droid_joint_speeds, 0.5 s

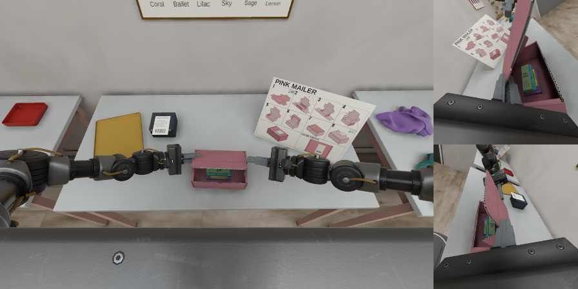R joints 43 54 -96 110 6 4 4, 423 -125 217, 34 87 -35, 79 -7 61, 0. L joints 46 38 -104 86 12 19 -1, 467 75 148, 25 -92 -30, -69 4 -72, 6. Torso joints 929. Base. Head 0 59. Camera 117 0 830, 52 0 -86, 0 -100 0

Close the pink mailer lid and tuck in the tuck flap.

[0.27, -0.33, 0.09, 0.25, -0.63, -0.57, 1.41, 1.00, 0.00, 0.00, 0.00, 0.00, 0.00, 0.00, 0.00, 1.00, 0.000, 0.000, 0.000, 0.000, 0.00, 0.00]
